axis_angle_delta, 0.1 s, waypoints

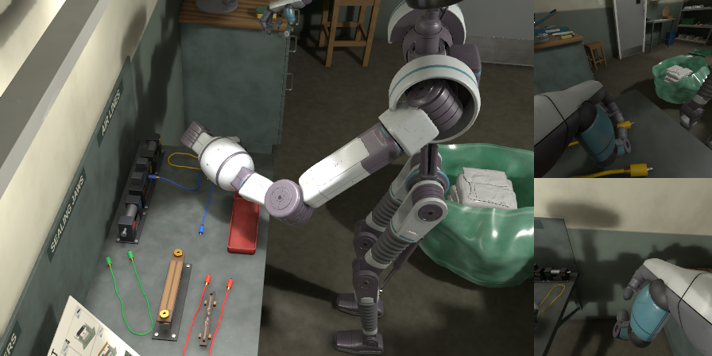R 517 -426 332, 11 43 -90, 97 -25 0, 11, tips 24 36 134, 26 81 135, 9 54 93. L 566 -19 18, -43 9 -90, 20 98 0, 0, tips 24 -45 132, 27 -73 134, 9 -55 78. Base. Camera 327 1558 1464, 7 -73 -68, -99 -14 5

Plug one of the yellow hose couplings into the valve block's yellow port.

right position: 0.0 0.0 -0.1; rotation: 0.09 0.99 -0.05 0.1; gripper: 1.1; thumb: -0.1 -0.1 -0.1; index: 0.0 0.0 0.1; middle: 0.0 0.0 -0.1
left position: 0.0 0.0 0.0; rotation: -0.17 0.94 0.29 0.3; thumb: 0.2 -1.0 -0.5; index: 0.2 1.0 -0.5; middle: 0.0 -0.2 -0.1
base: 0.0 0.0 0.0
